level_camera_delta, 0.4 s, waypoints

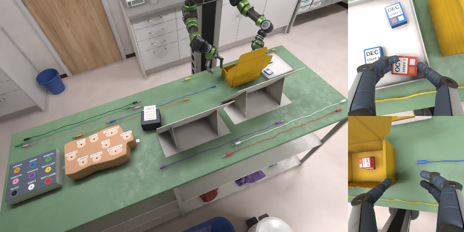R 203 964 1087, 30 91 -28, -90 16 -41, 60, tips 0 -39 146, 12 38 146, -12 38 147. L 549 1054 1253, 13 86 -49, -99 10 -9, 44, tips 0 31 145, 12 -23 145, -12 -36 147. Base. Camera 1078, -8 81 59, 100 9 0

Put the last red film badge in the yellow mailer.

R500500500500500500501t500500500i500500500m500501500 L499472498499499499488t500498500i500495501m500508499 B500500500
